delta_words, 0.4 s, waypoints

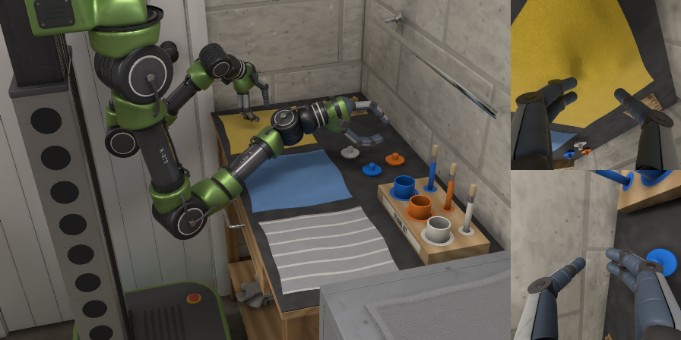R 280 720 1331, 92 38 -4, -38 89 -25, 29, tips 0 -24 146, 12 22 147, -12 23 147. L -24 798 1626, 33 94 8, 56 -26 79, 54, tips 0 36 146, 12 -35 146, -12 -35 146. Base. Camera 1649, -2 53 85, 100 5 0

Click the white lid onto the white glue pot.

R left 23 down 14 away 42 tipaway 18 cw 10 tipleft 19 open 1t500500500i500500500m500500500 Lt500500499i500500500m500500500
